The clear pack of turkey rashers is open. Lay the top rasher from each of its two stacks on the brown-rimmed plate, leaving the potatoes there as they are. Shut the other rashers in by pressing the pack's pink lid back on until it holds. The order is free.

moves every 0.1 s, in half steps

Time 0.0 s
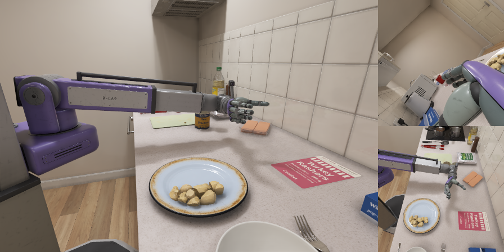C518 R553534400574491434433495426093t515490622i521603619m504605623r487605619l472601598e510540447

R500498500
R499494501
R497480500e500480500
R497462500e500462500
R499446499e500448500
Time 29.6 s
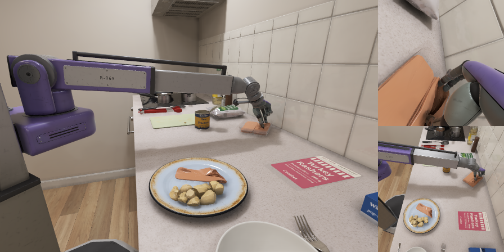C518 R591575481533593483545500589055t514513622i524583623m507582623r491531578l482533570e541524457

Ri500499500
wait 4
Rt501501500i500497500m500498500
Rt500504500i500494500m500495500
Ri500494500m500495500
Rt500504500i500494500m500495500
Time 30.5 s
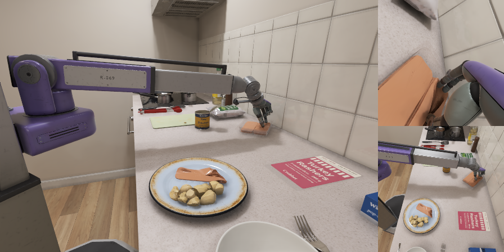C518 R591574481533593483545500589048t514515622i523579623m507579623r491531578l482533570e541524457

Rm500494500
Ri500495500m500494500
Rt501503500i500495500m500494500
Rt501503500m500494500
Rt500504500i500495500m500494500
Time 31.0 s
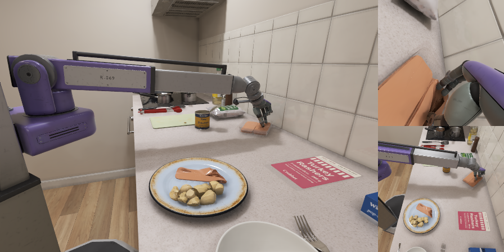C518 R591574481533593483545500589040t515517622i523574623m506570623r491531578l482533570e541524457

Rt500505500i500495500m500494500
Rt500505500i501494500m500494500
Rt501506500i501493500m500494500
Rt501506500i500493500m500493500
Rt501506499i500492499m500493499
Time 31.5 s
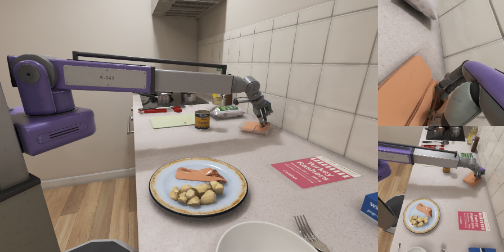C518 R591574481533593483545500589028t514522622i524569624m507561624r491531578l482533570e541523457

Rt501507499i500491498m500493499
Ri500492499m500494500
Rt500506500i499495499m500495500
Rt500506500m500494500
Rt501507500i499495499m500493499
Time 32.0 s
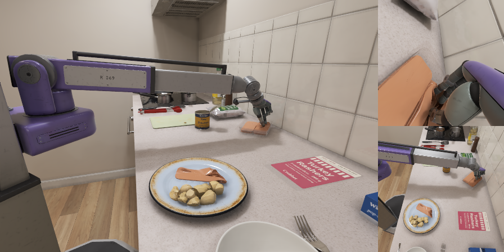C518 R591574481533593483545500589017t514526623i524563623m507553624r491531578l482533570e541523457

Rt501508499i500494499
Rt501509499
Rt501509499
Rt501504499i500495499
Ri500495499
Rt501502499i499495499
